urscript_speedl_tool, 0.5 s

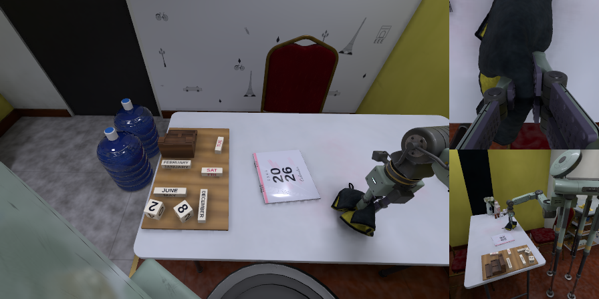R 389 532 263, 1 100 0, 100 -1 -3, 13. Base. Head 33 49. Camera 1325, 0 75 66, 100 0 0

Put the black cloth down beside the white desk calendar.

speedl(in_tool([0.000, -0.002, 0.052, 0.02, 0.00, -0.01]), a=5)
rq_move(239)
set_base([0.000, 0.000, 0.000])
set_head([0.00, 0.00])
